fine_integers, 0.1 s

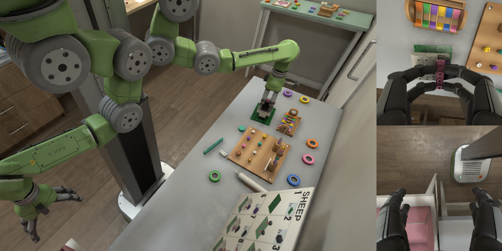R 50 -406 103, 0 0 -100, 0 100 0, 126, tips 18 -74 147, 18 74 147, -18 74 147, -18 -74 147. L 378 466 108, 0 0 -100, 15 -99 0, 10, tips 19 14 130, 18 -12 130, -18 -12 130, -18 14 131. Base. Camera 514 -331 786, -39 52 -76, 80 60 0
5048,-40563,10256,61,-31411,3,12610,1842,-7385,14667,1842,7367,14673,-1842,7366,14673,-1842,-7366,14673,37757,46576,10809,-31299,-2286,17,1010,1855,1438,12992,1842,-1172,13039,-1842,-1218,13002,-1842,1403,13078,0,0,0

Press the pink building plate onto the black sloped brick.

5058,-40563,10253,62,-31408,-4,12610,1842,-7381,14669,1842,7362,14675,-1842,7362,14674,-1842,-7362,14675,37730,46531,10416,-31312,-2283,35,0,1853,998,12704,1842,-176,12450,-1842,-279,12475,-1842,337,12485,0,-6,0
